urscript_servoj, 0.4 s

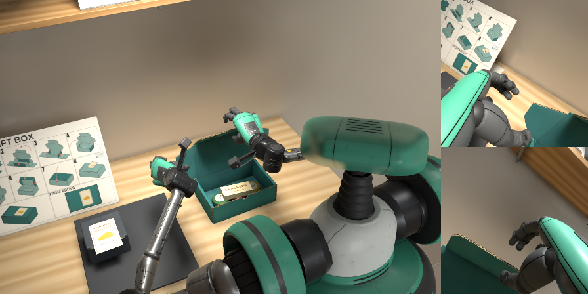R joints 76 29 -79 117 -12 -86 81, 561 0 1144, 79 0 -61, 61 0 79, 43, tips 15 18 124, 23 76 125, 6 76 125, -10 41 63, -22 40 56. L joints 33 51 -30 122 19 -65 113, 574 190 1068, 59 -57 -58, -71 -71 -2, 60, tips 15 -9 124, 24 -84 126, 6 -84 126, -10 -40 66, -22 -39 60. Torso joints 297. Base. Camera -410 470 1912, 72 -32 -61, -43 -90 -4
servoj([1.3195, 0.5051, -1.3766, 2.0429, -0.2135, -1.4946, 1.4076]) # right
rq_move(142) # right
set_thumb([0.015, 0.018, 0.124]) # right
set_index([0.023, 0.076, 0.125]) # right
set_middle([0.006, 0.076, 0.125]) # right
set_ring([-0.010, 0.041, 0.063]) # right
set_little([-0.022, 0.040, 0.056]) # right
servoj([0.5754, 0.8979, -0.5149, 2.1345, 0.3357, -1.1283, 1.9666]) # left
rq_move(97) # left
set_thumb([0.015, -0.009, 0.124]) # left
set_index([0.024, -0.084, 0.126]) # left
set_middle([0.006, -0.084, 0.126]) # left
set_ring([-0.010, -0.040, 0.066]) # left
set_little([-0.022, -0.039, 0.060]) # left
set_torso([0.297])
set_base([0.000, 0.000, 0.0000])

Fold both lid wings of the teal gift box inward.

servoj([1.3035, 0.6611, -1.3260, 2.1378, -0.1145, -1.3877, 1.3776]) # right
rq_move(139) # right
set_thumb([0.015, 0.017, 0.124]) # right
set_index([0.023, 0.077, 0.125]) # right
set_ring([-0.010, 0.041, 0.065]) # right
set_little([-0.022, 0.040, 0.059]) # right
servoj([0.5783, 0.8928, -0.5187, 2.1301, 0.3323, -1.1288, 1.9647]) # left
rq_move(123) # left
set_thumb([0.015, -0.014, 0.124]) # left
set_index([0.024, -0.079, 0.126]) # left
set_middle([0.006, -0.079, 0.126]) # left
set_little([-0.021, -0.039, 0.059]) # left
set_base([0.000, 0.000, -0.0001])
